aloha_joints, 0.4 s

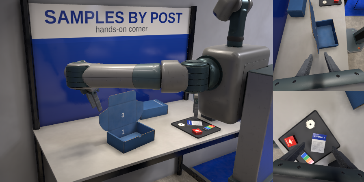R joints 86 65 -120 102 80 -57 2, 514 -457 879, 0 0 -100, 63 -78 0, 116. L joints 87 46 -95 82 107 -69 -58, 689 256 1051, 2 -38 -93, -100 0 -2, 50. Torso joints 841. Base. Camera -474 1025 1589, 70 -65 -30, -67 -74 3
[1.521, 0.802, -1.662, 1.429, 1.876, -1.206, -1.021, 0.39, 1.499, 1.135, -2.094, 1.783, 1.395, -1.002, 0.027, 0.91, 0.841, 0.000, 0.000, 0.000]

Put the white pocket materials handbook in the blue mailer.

[1.523, 0.803, -1.661, 1.431, 1.876, -1.207, -1.019, 0.39, 1.399, 1.080, -2.121, 1.702, 1.350, -0.885, 0.049, 0.86, 0.840, 0.000, 0.000, 0.000]
